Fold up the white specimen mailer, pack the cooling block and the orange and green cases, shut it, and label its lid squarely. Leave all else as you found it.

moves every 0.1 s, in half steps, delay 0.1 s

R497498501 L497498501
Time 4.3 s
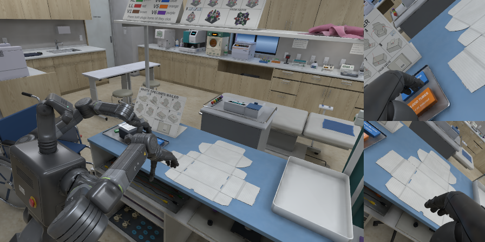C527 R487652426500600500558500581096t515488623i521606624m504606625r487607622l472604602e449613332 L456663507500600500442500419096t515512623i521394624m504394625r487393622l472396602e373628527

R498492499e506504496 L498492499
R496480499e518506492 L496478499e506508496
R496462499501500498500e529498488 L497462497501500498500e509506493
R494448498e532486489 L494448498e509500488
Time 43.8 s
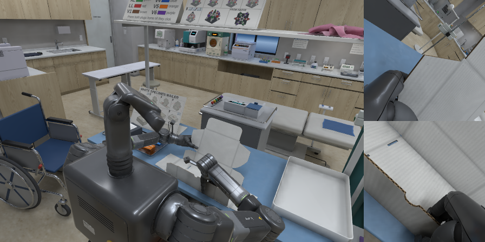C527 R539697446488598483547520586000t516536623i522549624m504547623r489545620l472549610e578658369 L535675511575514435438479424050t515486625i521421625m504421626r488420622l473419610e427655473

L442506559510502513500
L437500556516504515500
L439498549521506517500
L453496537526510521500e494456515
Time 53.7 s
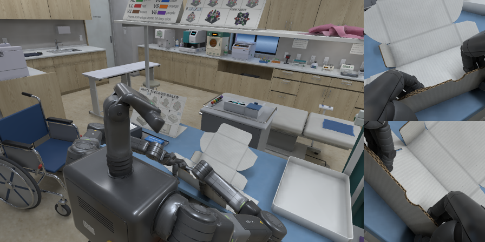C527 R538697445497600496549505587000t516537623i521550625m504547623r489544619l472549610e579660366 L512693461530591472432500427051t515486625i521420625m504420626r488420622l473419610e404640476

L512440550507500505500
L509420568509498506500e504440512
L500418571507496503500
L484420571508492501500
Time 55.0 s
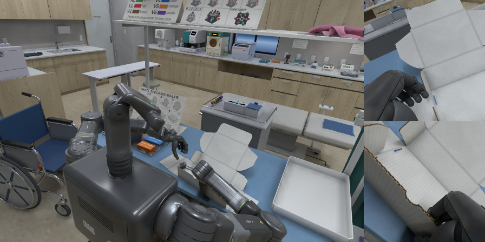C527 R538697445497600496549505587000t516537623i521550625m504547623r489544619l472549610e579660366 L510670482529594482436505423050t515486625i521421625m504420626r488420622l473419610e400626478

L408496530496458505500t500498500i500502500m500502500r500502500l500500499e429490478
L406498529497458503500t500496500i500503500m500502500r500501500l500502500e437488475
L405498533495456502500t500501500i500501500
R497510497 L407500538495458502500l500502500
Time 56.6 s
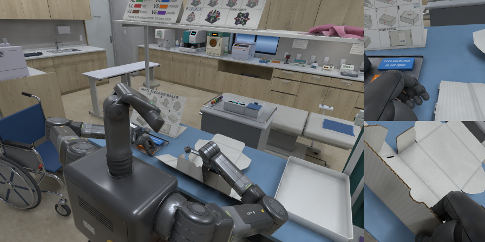C527 R539682447491598483540519590000t515537623i520550625m504548623r489545620l472549610e581651372 L470681500546588494487500401040t515480624i521426626m504426625r488425622l473423609e368626460

hold
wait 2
R501500496 L501496496501500498500
hold
hold
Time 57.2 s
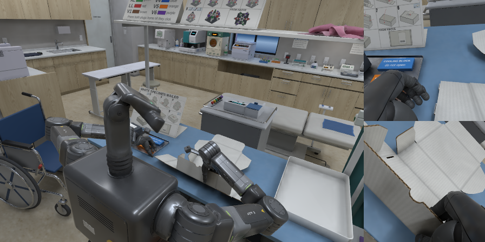C527 R539682447491598483540519590000t515537623i520550625m504548623r489545620l472549610e581651372 L470681500547588494487500401040t515480624i521426626m504426625r488425622l473423609e368626460

Rt501530485
hold
hold
L494514493500498496500
L487530490499496491500
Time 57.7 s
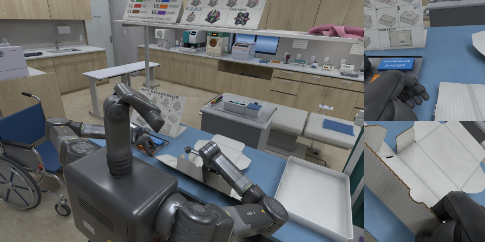C527 R539682447491598483540519590000t515537623i520550625m504548623r489545620l472549610e581651372 L470681500547588494488500401040t515480624i521426626m504426625r488425622l473423609e368626460

L481544488499496491500
L488544487499496491500
L499540487
L513536484
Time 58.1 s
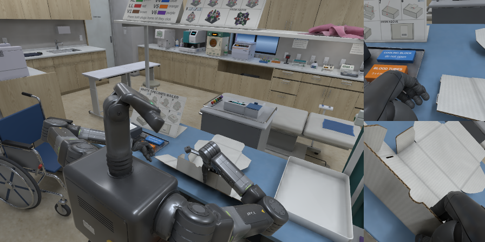C527 R539682447491598483540519590000t515537623i520550625m504548623r489545620l472549610e581651372 L467689498552585495490500400040t515480624i521426626m504426625r488425622l473423609e366627458

L526520478
L534508475
L525496480
R501500498 L513492488
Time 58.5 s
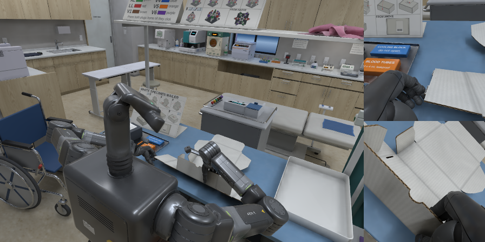C527 R539682447491598483540519590000t515537623i520550625m504548623r489545620l472549610e581651372 L473693494553585495490500400040t515480624i521426626m504426625r488425622l473423609e370631461

R500512496503500499500m500494496 L506490491
R497524492505500498500 L506488491
R496534490506500496500 L506488490e503494503
R496536490508500497500 L504488489e501490503
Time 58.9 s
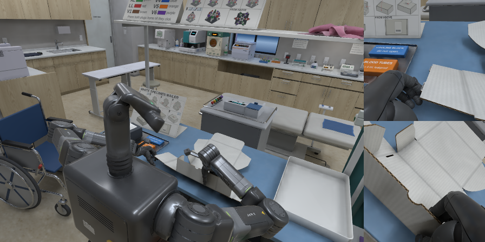C527 R539685447492599485540517590000t515537623i520550625m503548623r489545620l472549610e581652371 L473692493553585495491500400040t515480624i521425626m504426625r488425622l473423609e370631461

R497536492508500497500 L505490487
R497536492508500497500 L504490489i500501500
R497536492509500495500 L505486487
R497538492509500495500 L509480484501502503500i501502500
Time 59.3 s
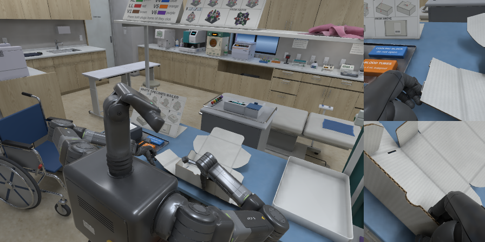C527 R538692445494599490541511591000t515537623i520550625m503548623r489545620l472549610e581656367 L474690491553585495491500400040t515480624i521425626m504426625r488425622l473423609e370629461

R499534493506498496500 L511474483500502504500
R499528493505498498500 L516468483501504507500
R500518496 L519462484502506512500
L522460487503508514500
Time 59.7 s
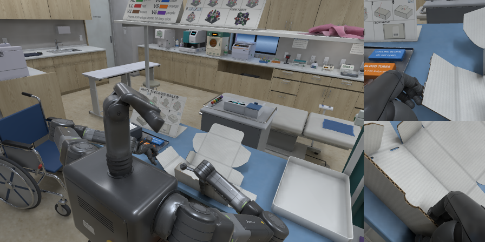C527 R538697445497600496540505591000t514537623i520550625m503548622r489545620l472549610e580659364 L476685488550586495489500401039t515481624i521426626m504426625r488425622l473423609e371629462

L516472491
L510488497500504504500i500500499
L503496499
hold
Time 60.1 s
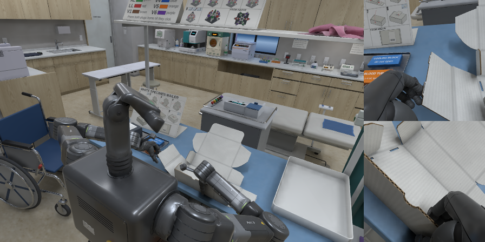C527 R538697445497600496541505591000t514537623i520550625m503547622r489545620l472549610e580660364 L478681487545589494486500401039t515481624i521427625m504426625r488425622l473423609e374628465

hold
L522476500503512510500t500505500i500493500m500495500r500495500l500495500
L540452497504524521500i499492501
L557438486507530525500i499493501
L557446475506528522500
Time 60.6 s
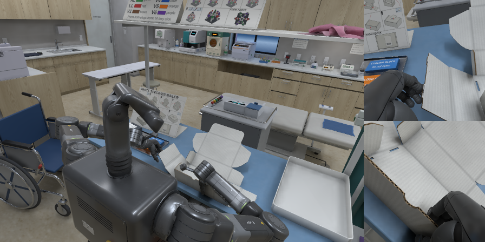C527 R538697445497600496541505591000t514537623i520550625m503548622r489545620l472549610e580660364 L481677487539592492479500402047t515484624i521421625m504422625r488421622l473419609e378627467

Rt502531484m502495498 L554456461505526515500i501499500
L548466450503522510500e552484525
L543474442502518505500i501501500e552484521
L539478440501516503500e546486519
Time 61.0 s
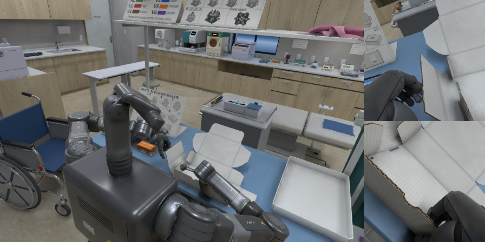C527 R538697445497600496541505591000t515537623i520550624m505548623r489545620l472549610e580660364 L491668479526596489461500408051t515485624i521417625m504421625r488420622l473418609e392623475

L525486458i501503500
L512492481
L503496497i500503500
L497498497
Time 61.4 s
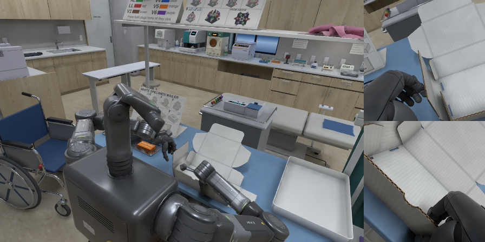C527 R538697445497600496540505591000t515537623i520550624m505548623r489545620l472549610e580660364 L495665472525596488456500410051t515486624i521419625m504421625r488420622l473418609e396622476

L479496483497504503500i500502500
L458492464491506505500i500502500
L443488454489508506500
L444488452489508506500
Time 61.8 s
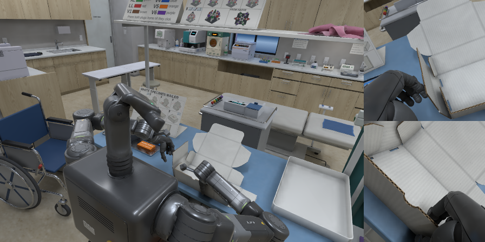C527 R538697445497600496540505591000t515537623i520550624m505548623r489545620l472549610e580660364 L492665469523596485454497411050t515486624i521421626m504421625r488420622l473418609e392621475

L463492468
L486498486497502503500i500499500
hold
hold
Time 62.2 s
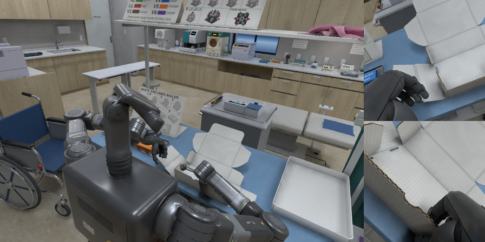C527 R538697445497600496541505591000t515537623i520550624m505548623r489545620l472549610e580660364 L484663462520596480451492413049t515486624i521422626m504421625r488420622l473418609e386621472

L502498501
R502500501500500500500
Rt503531484i499481490
hold
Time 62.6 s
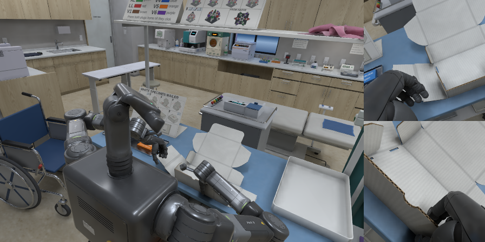C527 R538697445497600496541505591000t515537623i520550625m505548623r489545620l472549610e580660364 L484663462520596479451491413050t515486624i521421626m504421625r488420622l473418609e386621472

R501500498
hold
R501498498500500500500
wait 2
Ri498482490m499493496
R500500500t502526489i499485493m500494497
R501506498t500510497i499494498m500498499r500499500
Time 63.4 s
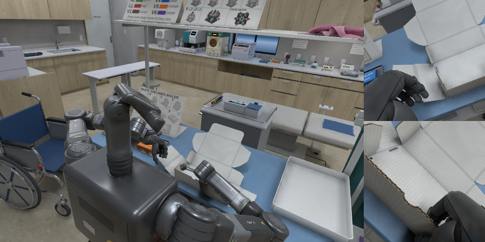C527 R538697445497600497541504591000t515537623i521550625m505548623r489545620l472549610e580660364 L484663462520596479451491413050t515486624i521421626m504421625r488420622l473418609e386620472

R500510496497500501500t500499500i500501500m501501500r500501500
R500512494498500499500i501501500m500502500l500502500
R500510494t500499499i501502499m501502500r500503500l500503500
R499506493501500498500t500499500i500502500m500503500r500503500l500503500
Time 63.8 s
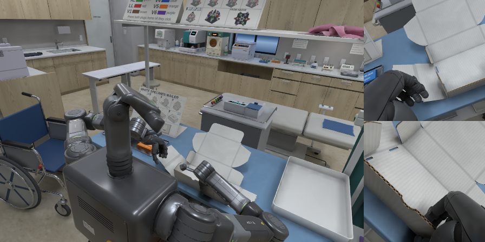C527 R538697445497600496541504591001t515535623i520552625m505549623r489546620l472550610e580660364 L484663462520596479451491413050t515486624i521421626m504421625r488420622l473418609e386620472

R499504493503500499500t500496500i500507500m501507501r500507501l500505500
R499500493503500499500t500489501i500516501m500514502r500513501l500513500
R500496496503500497500t500485501i500520500m500514501r499518501l500517500
R500492496505500498500t500486501i500519501m499512501
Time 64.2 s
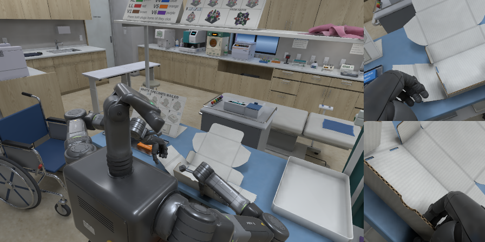C527 R538698444499600498541502591013t515530623i521558624m506557624r489554620l472557610e580661363 L484664462520596479451491413050t515486624i521421626m504421625r488420622l473418609e386621472

R498488495506500496500t500497500i500508500m499504500r499507501
R496468490509500495500t500498500m499506500r500508501l500507500
R491444484509500495500t500494500i500504500m499510500r500512500l500511500
R492426482507500499500m500511500r500511500l500511500
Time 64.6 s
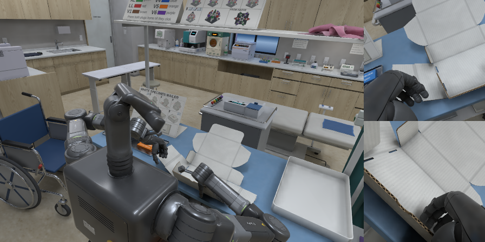C527 R537695444501600502541498591037t515519624i521574625m505569625r488569622l472571610e580660363 L484664462520596479451491413050t515486624i521421626m504421625r488420622l473418609e386620472

R496422483503502503500t500497500m500507500
R501424486498504510500e516466509
R509428484495506517500 L503500497t500498500i500502500m500502500r500502500l500502500
R524448471498510521500 L529504486511504500500t500497500m500501500r500505500l500505500
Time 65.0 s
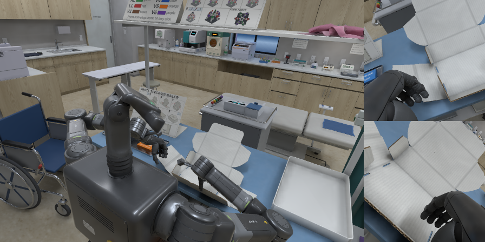C527 R536681441500600505542496591050t515514624i521578625m504579625r487579622l472582610e582656364 L484663462520596479451491413050t515486624i521421626m504421625r488420622l473418609e386620472

R544474455504514523500 L561510471523506501500t501485498i500508499m500504499
R557492443507516520500 L588516458534508501500t500497500i500503500m500504500
R565496440506516517500 L596520454538508502500t500489498i500507499m500504499
R565498435505514515500 L595528456535508503500t499504501i500499500m500501500e665514518
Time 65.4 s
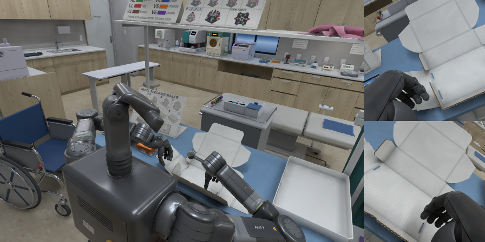C527 R543674434486599507549501587050t515514624i521578625m504580625r487580622l472582610e587653353 L493666459519598491448502414036t516476623i521427625m504425625r488425622l473423609e401622478

R562500430501512513500 L588540462531506508500e660514504
R546510428493508512500 L571562474521502513500t500506501e633522491
R522518434484504509500 L549580485510500517500
R505518455 L524566494504498512500
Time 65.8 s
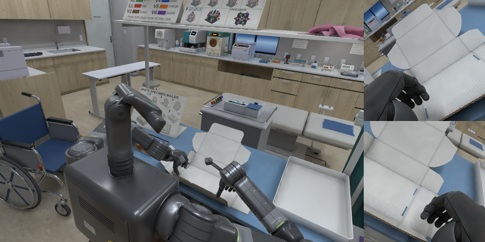C527 R555675421478597509556506583050t515514624i521578625m504580625r487580622l472582610e591649332 L511673453513599510444516418039t515479624i521426625m504426625r488425622l473423609e431625480

R497508480491500501500 L507532499
hold
hold
hold
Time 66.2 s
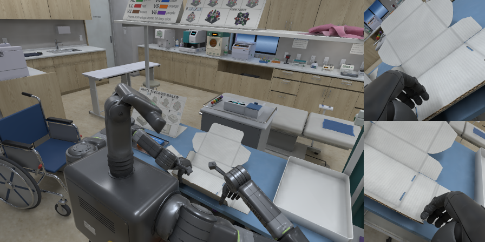C527 R555677415476597502556512582050t515514624i521578625m504580625r487580622l472582610e591647327 L514682452508599512444514418040t515480624i521426625m504426625r488425622l473423609e437630479

hold
hold
R497496503 L496498500
hold
hold
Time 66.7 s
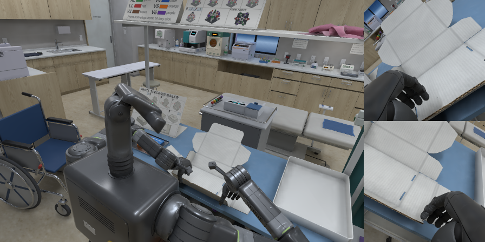C527 R555677416476597502556512582050t515514624i521578625m504580625r487580622l472582610e591647328 L514682452508599512444514418040t515480624i521426625m504426625r488425622l473423609e437630479

hold
L499516502t500498500i500501500m500501500r500503500l500502500
L501534503t500495500i500504500m500504500r500505500l500505500
L504544510497500503500r500505500
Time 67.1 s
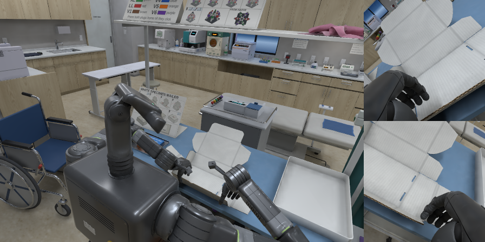C527 R555677416476597502556512582050t515514624i521578625m504580625r487580622l472582610e591647328 L514685452508599512444514418036t515478624i521427625m504427625r488428622l473425609e437632479

L510538517491500505500t500496500i500504500m500504500r500504500l500505500
L514536523486500507500t500501500i500499500m500499500
L514536523483502510500t500491498i500504499m500502500e496502500
L511538522479510515500t500499500i500501500
